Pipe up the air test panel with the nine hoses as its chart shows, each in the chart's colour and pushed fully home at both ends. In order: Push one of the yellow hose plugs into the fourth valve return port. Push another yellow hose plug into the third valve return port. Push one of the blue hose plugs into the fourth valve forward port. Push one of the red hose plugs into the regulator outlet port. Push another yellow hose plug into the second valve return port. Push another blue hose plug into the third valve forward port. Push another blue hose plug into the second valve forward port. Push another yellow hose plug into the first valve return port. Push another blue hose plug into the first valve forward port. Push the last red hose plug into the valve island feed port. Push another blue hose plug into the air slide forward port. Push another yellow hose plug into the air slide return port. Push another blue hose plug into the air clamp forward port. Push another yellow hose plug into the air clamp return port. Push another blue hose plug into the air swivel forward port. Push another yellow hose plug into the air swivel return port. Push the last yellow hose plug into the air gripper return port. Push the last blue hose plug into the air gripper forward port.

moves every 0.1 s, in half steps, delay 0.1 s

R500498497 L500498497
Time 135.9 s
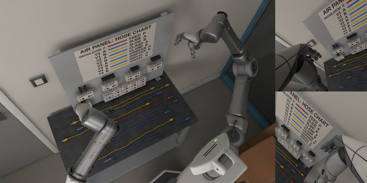C560 R570742459500600500437500578104t509490633i525612635m507613635r489613631e651747433 L450754362500600500563500422104t509510633i525388635m507387635r489387631e441753273

Li499500500m500502500
Li497500500m499521498r499511501
Li494500500m498547484r499545493
Li493500500m500557458r500562468
Lm502539455r501551444
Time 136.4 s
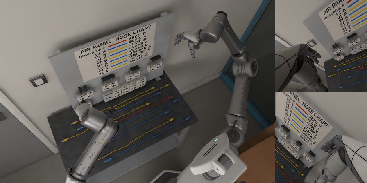C560 R570742459500600500437500578104t509490633i525612635m507613635r489613631e651747433 L450754362500600500563500422093t509510633i521388635m505414631r488407632e441753273

Lm502515469r502522452
hold
Lm500501494r500500492
Lt500498501i499501500m500500496
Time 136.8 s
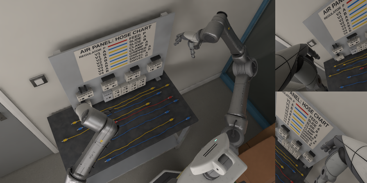C560 R570742459500600500437500578104t509490633i525612635m507613635r489613631e651747433 L450754362500600500563500422073t509510633i517389635m507453585r489457574e441753273

R508498484501496504500 Lt501494501i500504501m500500497
R514496463502492509500e538498487 Lt502491500i500506500
R524496437501486514500e562502479 Lt502490500i500507499
R534494411500478523500e577514472 Li500507499
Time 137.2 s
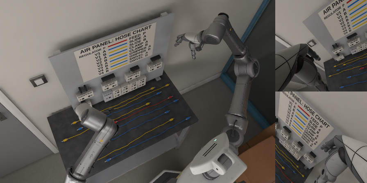C560 R571742456497600501435498576104t509490633i525612635m507613635r489613631e655747432 L450754362500600500563500422064t510504635i516395636m507453581r489457571e441753273

R537494399500474526500e585526468 Lt501495499i500507499
R539494398498472527500e585528463 L503498498t501493499i500509496
R533496413499476524500 Lt502491496i500510493
R524498434498482517500 Lt502490492i500510490
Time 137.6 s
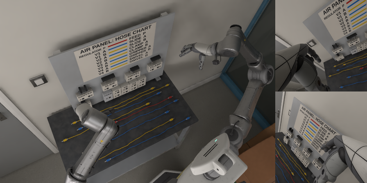C560 R578741436479598500424484563104t509490633i525612635m506613635r489613631e674751424 L451753362500600500563500422048t511494633i516407634m507453581r489457571e441753273

R513498459497488510500 Lt502491490i500509492
R505498481 Lt502491493i500509496
Lt502490496i501509499
Li501505500
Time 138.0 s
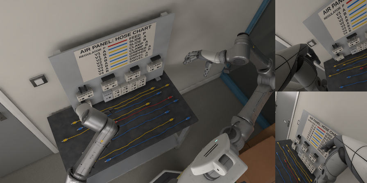C560 R581740426471596498421477556104t509490633i525612635m506613635r489613631e683751418 L451753362500600500563500422029t514482623i517420624m507453581r489457571e441753273

Lt501495500i501505500
R502498496 Lt500497500
Lt501495500i500503500
L502496493
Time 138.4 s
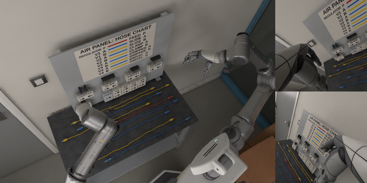C560 R581740426471596497420477556104t509490633i525612635m506613635r489613631e683751418 L451754362500600500563500422017t516474622i518427624m507453580r489457571e441753273

Li500504499m500500499
L502498496t500500501i500499500m500499500
Lt500500501i500499500
Lm500500501
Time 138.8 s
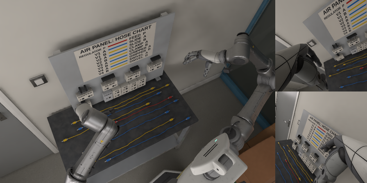C560 R581740426471596497420478556104t509490633i525612635m506613635r489613631e683752418 L451753362500600500563500422013t516470622i518429623m507453580r489457571e441753273

hold
Lt500500499 B500500495
B500501483
B500501469
L503498498 B501501456
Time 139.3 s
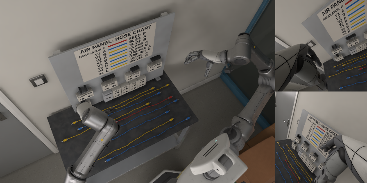C560 R583740426471596498422478558104t509490633i525612635m506613635r489613631e686752416 L452753365500600500561500421013t516470622i518428623m507453581r489457571e440753276

B501502445
B501503436
B501502430
B501502428
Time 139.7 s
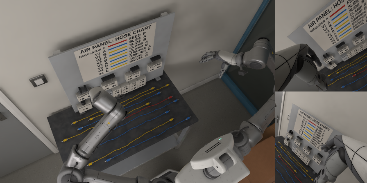C560 R605740426471596503432478570104t509490633i525612635m506613635r489613631e704752399 L465753386500600500547500412013t516470622i518428623m507453581r489457571e439753301

B500502429
B500502434
B501502442
B501502453
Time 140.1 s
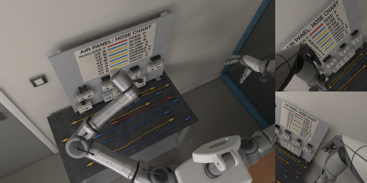C560 R632740421472596509448477583104t509490633i525612635m506613635r489613631e723752373 L488753411500600499528500404013t516470622i518428623m507453581r489457571e444753333

B500501466
B500501481
hold
hold
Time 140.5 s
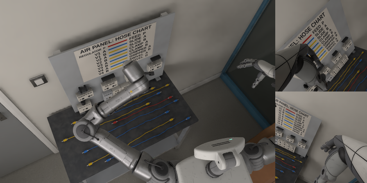C560 R645740416473596512458477588104t509490633i525612635m506613635r489613631e731752358 L500753421500600499517500401013t516470622i518428623m507453581r489457571e448753348

hold
hold
hold
hold
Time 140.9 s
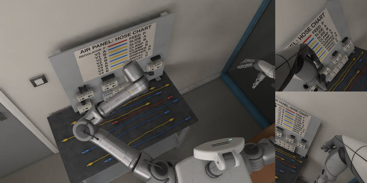C560 R645740415473596512458477588104t509490633i525612635m506613635r489613631e731752358 L500753421500600500517500401013t516470622i518428623m507453581r489457571e448753349

R499502496 L500502497
R499512496e499514506 L499512496e502514503
R500522497e498528507 L498522497e502526503
R499530498e496536508 L499530498e502534503
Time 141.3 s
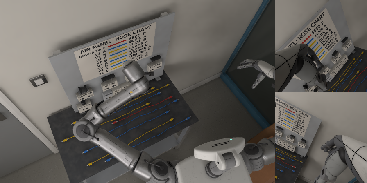C560 R645742415473596512458477588104t509490633i525612635m506613635r489613631e731752358 L500755421500600500517500401013t516470622i518428623m507453581r489457571e448754348

R499538498e499542506 L499538498e502542503
R500546497e500546500 L500546497e500546503
R502554496e503548495 L499554496e498550501
R501548494e502544499 L499548496e498546501
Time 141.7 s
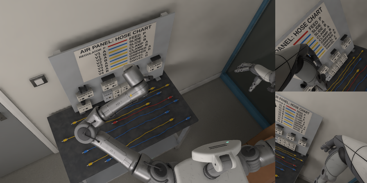C560 R645751416473596512458478588104t509490633i525612635m506613635r489613631e731761358 L500763422500600500517500401013t516470622i518428623m507453581r489457571e448763348

R499536496e498540504 L499536496e502540503
R498538497e498542507 L500538497e502542503
R499542498e499546506 L499542498e502544503
R500542497e499546506 L499542498e501544504
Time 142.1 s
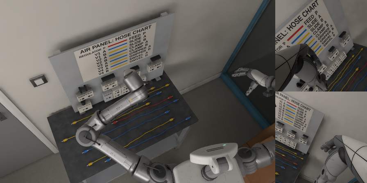C560 R645760415473596512458477588104t509490633i525612635m506613635r489613631e731770357 L500773421500600500517500401013t516470622i518428623m507453581r489457571e448773348

R500536497e498540507 L500534497e502540503
R500536497e498540507 L500534497e502540503
R499538496e498542507 L499536496e502542503
R499540496e499544506 L499540496e501544502
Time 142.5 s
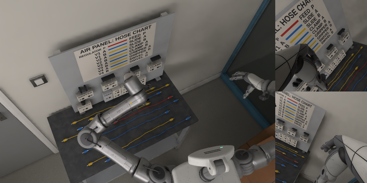C560 R645769416473596512458478588104t509490633i525612635m506613635r489613631e731779357 L500782421500600500517500401013t516470622i518428623m507453581r489457571e448781348

R500540497e500544503 L499542498e501544502
R500542497e498546504 L499542498e501544502
R500544497e499546506 L500544497e500546503
R500536497e498540507 L500536497e501540504
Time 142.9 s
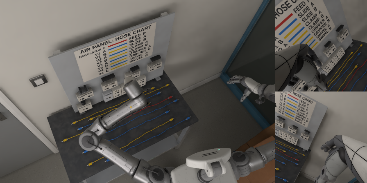C560 R645779415473596512458477588104t509490633i525612635m506613635r489613631e731788357 L500792421500600500517500401013t516470622i518428623m507453581r489457571e448791348

R500534497e498538504 L500534497e502538503
R499538496e497542505 L499538496e502542503
R499542496e498546507 L498542497e501546502
R499542498e498546507 L499542498e501544502
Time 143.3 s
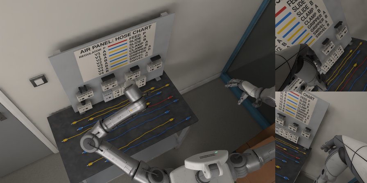C560 R645787415473596512458478588104t509490633i525612635m506613635r489613631e731797357 L500800421500600500517500401013t516470622i518428623m507453581r489457571e448800348

R499542498e499546506 L499542498e501544504
R500538497e498542504 L500538497e501542504
R500532497e496540508 L500532497e504538505
R500522497e494536515 L499522496e504532505
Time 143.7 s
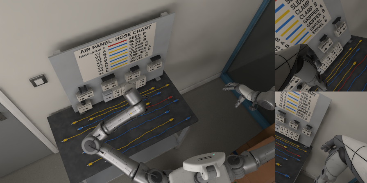C560 R645797415473596512458477588104t509490633i525612635m506613635r489613631e731807357 L500810421500600500517500401013t516470622i518428623m507453581r489457571e448809348

R500512497e496522511 L499512498
hold
hold
hold
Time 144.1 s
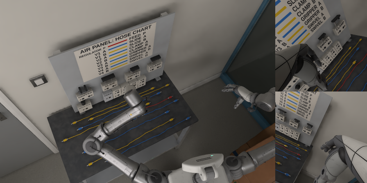C560 R645800416473596512458477588104t509490633i525612635m506613635r489613631e731811359 L500813422500600500517500401013t516470622i518428623m507453581r489457571e448813349

L502500499501502502500
L510500503504506505500
L521498507506514508500e504494505
L531494513513524513500e505488503
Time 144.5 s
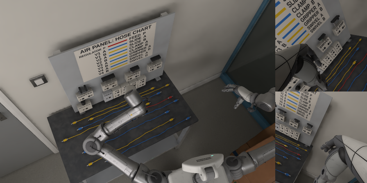C560 R645800415473596512458477588104t509490633i525612635m506613635r489613631e731811359 L501813422498600501515501401013t516470622i518428623m507453581r489457571e449813349

L543492519518534519500e506492508
L554494529523542523500e510492513
R499498498 L561492538528546529500e511490514
L561488548535550534500e514492517
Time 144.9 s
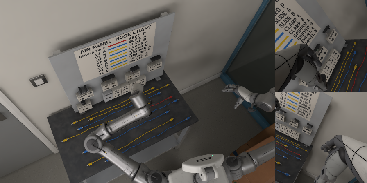C560 R645800415473596512458477588104t509490633i525612635m506613635r489613631e731811358 L510812427487598515490513401013t516470622i518428623m507453581r489457571e450810351

L560482562541552539500e513498520
L555480572546548542500e514504524
L551478574552546546500e516510526
L556478573554546552500e514516527
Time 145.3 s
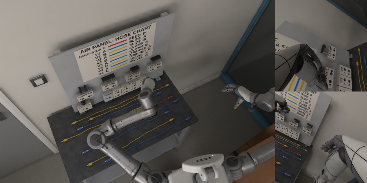C560 R645800415473596512458477588104t509490633i525612635m506613635r489613631e731811359 L522808442471582549450530419013t516470622i518428623m507453581r489457571e454808356

L564480564557548559500e517520530
L580486552561550567500e515518529
L596498536564554577500e519518531
L613514517566558586500e521520532
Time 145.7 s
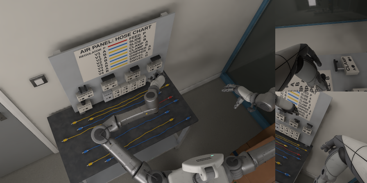C560 R645800416473596512458478588104t509490633i525612635m506613635r489613631e731811359 L536802458467540586414525456013t516470622i518428623m507453581r489457571e458810362

L626536494568562592500e519522531
L633564471569564596500e522522531
L635592448569568599500e525520531
L630610429570572600500e525510528
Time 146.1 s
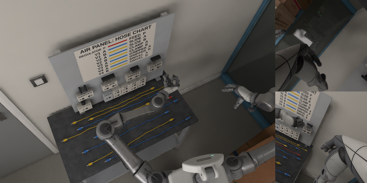C560 R645800415473596512458478588104t509490633i525612635m506613635r489613631e731811359 L565807459504480598405470498013t516470622i518428623m507453581r489457571e463813368

L613612417571576602500
L588608417572576603500
L555602428572574603500
L516602449571570605500e534450511
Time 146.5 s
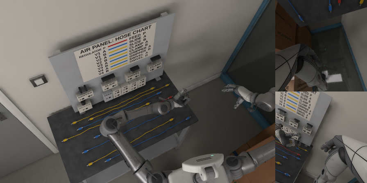C560 R645800416473596512458478588104t509490633i525612635m506613635r489613631e731811359 L593830441573465558455411503013t516470622i518428623m507453581r489457571e469811374

L477604475565564607500e537448508
L440602502556554609500e537444504
L411588523548546608500e537444501
L393566539541536603500e540446502
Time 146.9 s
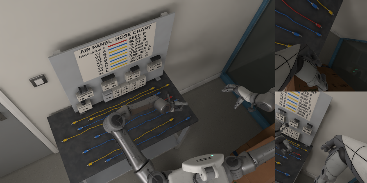C560 R645800415473596512458478588104t509490633i525612635m506613635r489613631e731811359 L591855432597520509522411461013t516470622i518428623m507453581r489457571e476800375

L389540547535528595500e542448502
L399514547529518584500e544452503
L420490544526510574500e546460507
L444472539525504560500e547466508
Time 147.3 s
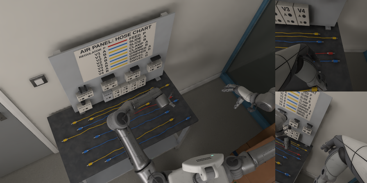C560 R645800416473596512458478588104t509490633i525612635m506613635r489613631e731811359 L567868441564577503558455432013t516470622i518428623m507453581r489457571e482790374

L463464534522498547500e546470507
L477462526519496536500e542474508
L488468517516496526500e533482507
L494476512512498516500e525488506
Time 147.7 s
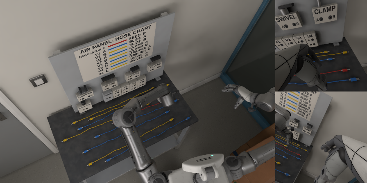C560 R645800416473596512458478588104t509490633i525612635m506613635r489613631e731811359 L556862450533593516568489427013t516470622i518428623m507453581r489457571e491783375

L498484507507498509500e514496504
Le508500504
L499498498
hold
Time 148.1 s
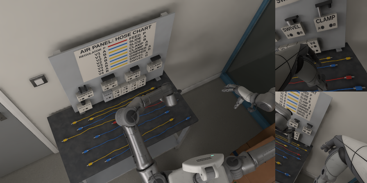C560 R645800415473596512458477588104t509490633i525612635m506613635r489613631e731811359 L555859452525594522569498428013t516470622i518428623m507453581r489457571e494781375

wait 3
L499500498
hold
hold
L495506507
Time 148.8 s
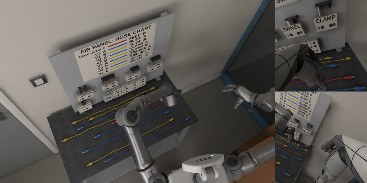C560 R645800415473596512458477588104t509490633i525612635m506613635r489613631e731811359 L555859452525594522569498428013t516470622i518428623m507453581r489457571e494781375

L490514516
L483526527
L477534539502502499500
L472546551
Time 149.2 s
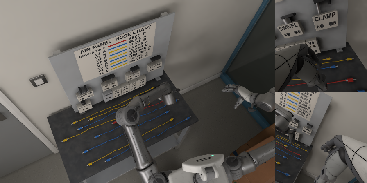C560 R645800415473596512458477588104t509490633i525612635m506613635r489613631e731811359 L553864457525594521569498428013t516470622i518428623m507453581r489457571e494784377

L467556557
L463560563
L464560564
L464560564
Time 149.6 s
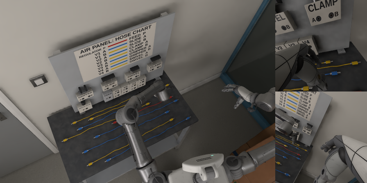C560 R645800416473596512458477588104t509490633i525612635m506613635r489613631e731811359 L546876470525594521568498427013t516470622i518428623m507453581r489457571e493795383

L465558561
L467550555
L475540546
L481526531
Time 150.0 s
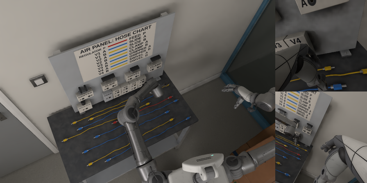C560 R645800416473596512458477588104t509490633i525612635m506613635r489613631e731811359 L539888484526594521568498427013t516470622i518428623m507453581r489457571e495807388

L488516517
L491506507
hold
L494498499
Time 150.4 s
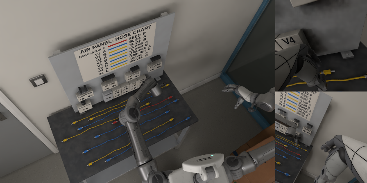C560 R646800415473596512458477588104t509490633i525612635m506613635r489613631e731811359 L538892487525594521568498427013t516470622i518429623m507453581r489457571e496812390

hold
Li499498500
L497504500
L500510503
L505518506500498497500
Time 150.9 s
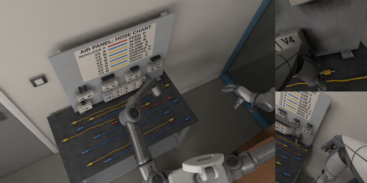C560 R645800415473596512458477588104t509490633i525612635m506613635r489613631e731811359 L538893488525594522568499427013t516470622i518428623m507453581r489457571e496813390

L509522508
L509522505
L507520502
L504514502i500501500
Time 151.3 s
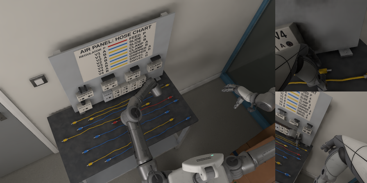C560 R645800416473596512458478588104t509490633i525612635m506613635r489613631e731811359 L540898490526594522569498427014t516470622i518428623m507453581r489457571e499817392

L500506500
L500508500t500500501
hold
hold
Lt500498501i500503500
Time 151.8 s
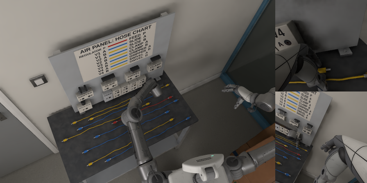C560 R645800415473596512458477588104t509490633i525612635m506613635r489613631e731811359 L540898490526594522569498427014t516471621i518428623m507453581r489457571e500818393

Lt501496501i501505500
hold
Lt500501501i501505500
Li500505500
Li500505500
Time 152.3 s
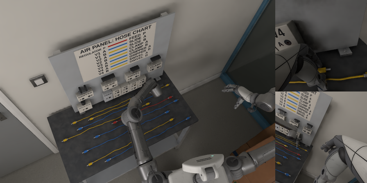C560 R645800415473596512458477588104t509490633i525612635m506613635r489613631e731811359 L540898490526594522569497427010t516470622i519434624m507453581r489457571e500818393

Li500505500
Li501505500
Li501505500
Li501505500
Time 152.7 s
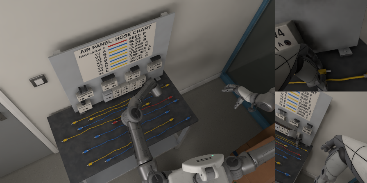C560 R645800415473596512458477588104t509490633i525612635m506613635r489613631e731811359 L540898490526594522569497427009t516471621i519439624m507453581r489457571e500818393

Li500505500
Li500502500
Lt501491499i502509495m500500498r500499499
Lt501490498i502509494m500500497r500499498
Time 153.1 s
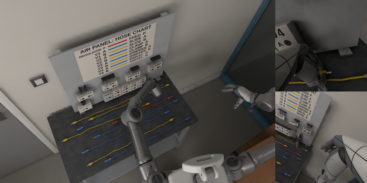C560 R645800415473596512458477588104t509490633i525612635m506613635r489613631e731811359 L540898490526594522569497427007t516471622i520444624m507453581r489457571e500818393

L503506500t501492499i501506496m500500497r500499497
L503504500t501494500i500503499m500500498
Lt500493499m500500498
Lt500493499i500504498
